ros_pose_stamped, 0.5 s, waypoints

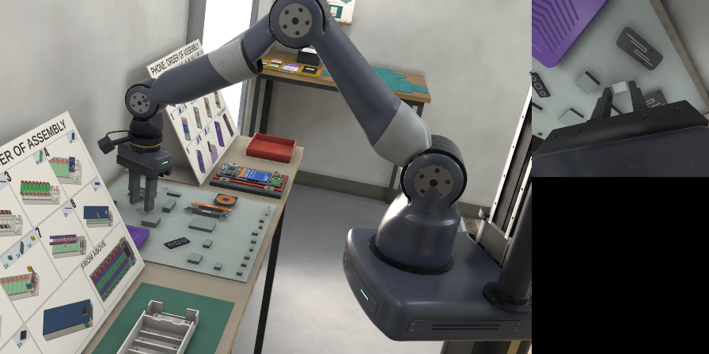R 574 -214 23, -1 0 -100, 71 -71 0, 32. Base. Camera 589 927 584, -21 -90 -39, -98 17 14
pose: {position: {x: 0.5735, y: -0.2141, z: 0.0226}, orientation: {x: -0.924, y: -0.383, z: 0.002, w: 0.002}}
gripper: {position: 0.0321}
base: {forward: 0.0000, left: 0.0000, turn_left: 0.000}

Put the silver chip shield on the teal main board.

pose: {position: {x: 0.5725, y: -0.2151, z: 0.0189}, orientation: {x: -0.924, y: -0.383, z: 0.000, w: 0.002}}
